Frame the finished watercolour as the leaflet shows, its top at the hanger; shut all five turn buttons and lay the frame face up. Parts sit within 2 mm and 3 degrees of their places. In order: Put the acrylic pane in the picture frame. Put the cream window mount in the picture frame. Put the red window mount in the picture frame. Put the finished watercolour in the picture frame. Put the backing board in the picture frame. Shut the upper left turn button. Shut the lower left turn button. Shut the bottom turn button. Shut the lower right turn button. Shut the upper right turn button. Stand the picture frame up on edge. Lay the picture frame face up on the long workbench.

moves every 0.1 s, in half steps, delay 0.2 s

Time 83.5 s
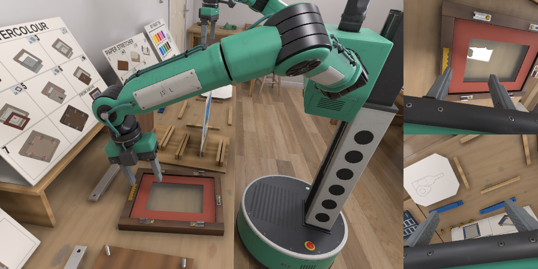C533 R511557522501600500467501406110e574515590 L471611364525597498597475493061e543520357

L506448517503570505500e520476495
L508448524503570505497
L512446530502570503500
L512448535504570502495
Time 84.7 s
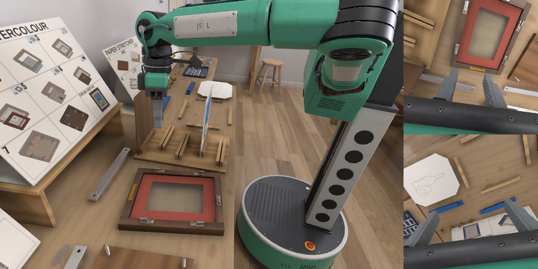C533 R511557522501600500467500406110e574515590 L478578383500599486500486401042e561511348

L536468558505570497500
L540470557505570497500
L544474555505568497500
L545478554504568495500
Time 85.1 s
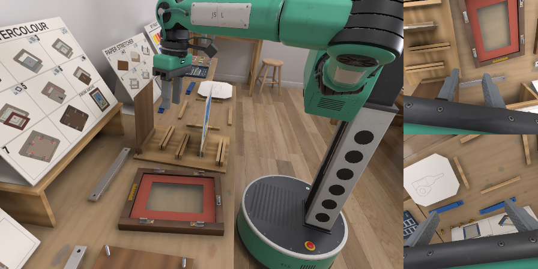C533 R511557522501600500467501406110e574515590 L485571394495600492450490414039e565512345

L549484552504570495500
L552488553504570495500
L554492549503568493500
L556496545501568494500
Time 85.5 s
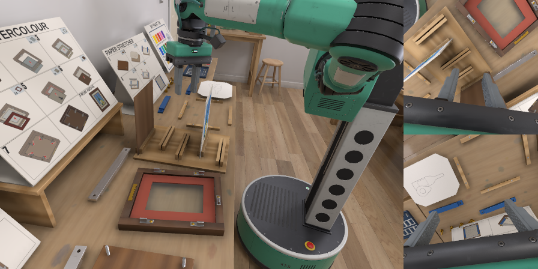C533 R511557522501600500467500406110e574515590 L496567407495600498411495456039e566514343

L554502537501560494500
L546504528500550496500
L533504519501538497500
L523502514501526497500
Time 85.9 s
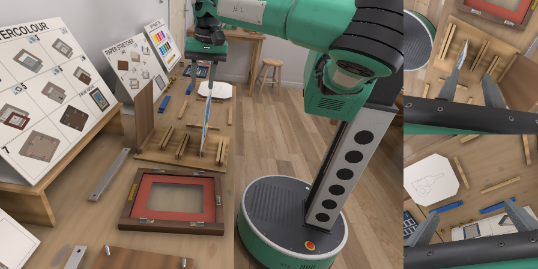C533 R511557522501600500467500406110e574515590 L507567415499600500400499501039e566515343

L514500508
hold
L503498501500500500500
L503498501
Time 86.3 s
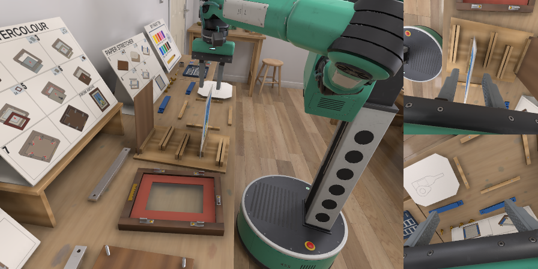C533 R511557522501600500467501406110e574515590 L511568418500600500401500517039e566516343

L502500503
L504510521
L503524538
L501532547
L500536542501500502500
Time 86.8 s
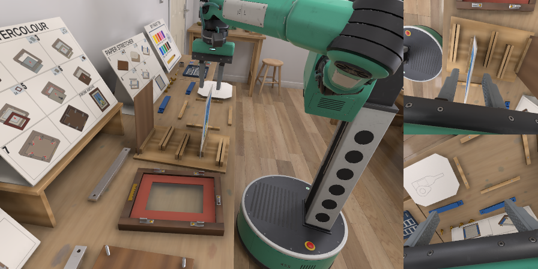C533 R511557522501600500467501406110e574515590 L511569419500600500401500517039e565514344

L502538529
L503536512
L503526505
L504510502
